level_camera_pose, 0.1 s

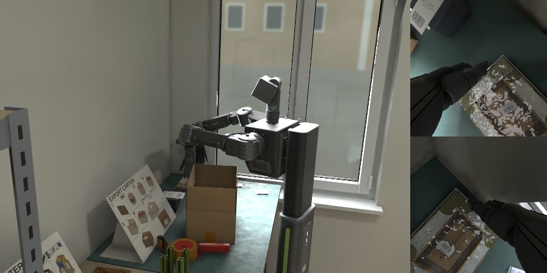R -38 783 2296, -11 76 -63, 21 64 74, 33, tips 58 74 73, 27 115 87, 4 123 91, -18 116 87, -40 98 76. L -69 784 2170, 19 77 61, 14 -64 76, 33, tips 58 -73 73, 28 -115 87, 5 -123 92, -19 -118 86, -40 -98 76. Base. Camera 1714, 1 26 96, 100 -2 0
R491696824489576437521564574033t500500500i500500500m500500500r500500500l500500500 L483696793519577561514436576033t500500500i500500500m500500500r500500500l500500500 B500500500

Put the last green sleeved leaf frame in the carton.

R491702825488576436519565574030i500497503m500497503r500497503 L483703792518577562515436575030t499500500i499503503m500503503l501502502
